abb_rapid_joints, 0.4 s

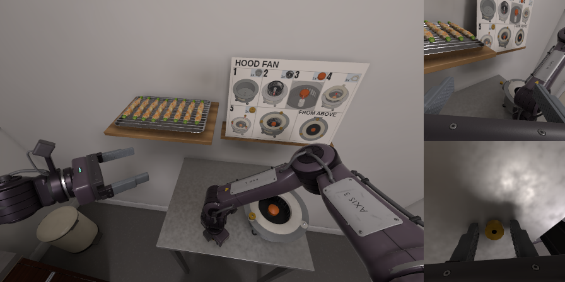R joints 75 5 -126 88 -52 -13 41, 350 -7 16, 0 0 -100, -74 -67 0, 43. L joints -19 34 45 141 -71 18 -111, 393 196 447, 56 -80 -22, -79 -60 14, 110. Torso joints 921. Base. Head 0 44. Camera 137 3 776, 72 0 -70, 0 -100 0
T_ROB_R: MoveAbsJ [75.3,5.4,-126.2,87.9,-51.7,-13.4,40.6], vmax, fine, tool0;
T_ROB_R: g_MoveTo 42.7;
T_ROB_L: MoveAbsJ [-19.2,34.1,45.1,140.9,-71.5,17.8,-110.7], vmax, fine, tool0;
T_ROB_L: g_MoveTo 110.0;
Set_torso [921.4];
Set_base [0.0,0.0,0.0];
Set_head [0.3,44.0];

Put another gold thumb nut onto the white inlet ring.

T_ROB_R: g_MoveTo 0.1;
Set_base [0.1,0.0,0.0];
